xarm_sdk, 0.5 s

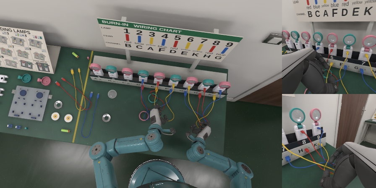R 457 -174 99, 58 22 -79, 35 -94 0, 12, tips 17 28 107, 17 66 108, 6 44 74. L 503 21 180, 31 -53 -79, -86 -50 0, 12, tips 17 -28 106, 17 -66 108, 6 -43 74. Base. Camera 309 148 1357, 24 0 -97, 1 -100 1
right.set_servo_cartesian([457.4, -174.0, 99.0, -179.8, -38.0, 20.3])
right.set_gripper_position(105)
right.move_thumb(17.1, 27.9, 106.6)
right.move_index(17.4, 66.2, 107.6)
right.move_middle(6.2, 43.5, 74.5)
left.set_servo_cartesian([503.5, 21.3, 179.8, -179.8, -38.0, -60.0])
left.set_gripper_position(106)
left.move_thumb(16.8, -27.8, 105.9)
left.move_index(17.3, -66.1, 107.8)
left.move_middle(6.3, -43.4, 74.2)
base.move(0.0, 0.0, 0.0)

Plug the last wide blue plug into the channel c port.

right.set_servo_cartesian([458.1, -172.2, 98.9, -179.8, -37.9, 20.4])
right.set_gripper_position(102)
right.move_thumb(17.2, 28.2, 106.6)
right.move_index(17.2, 66.0, 107.5)
right.move_middle(6.1, 43.5, 74.8)
left.set_servo_cartesian([504.3, 23.4, 179.3, -179.9, -38.0, -59.9])
left.set_gripper_position(109)
left.move_thumb(16.9, -27.8, 105.9)
left.move_index(17.4, -65.7, 107.6)
left.move_middle(6.3, -43.5, 74.4)
base.move(13.7, 74.5, 1.3)
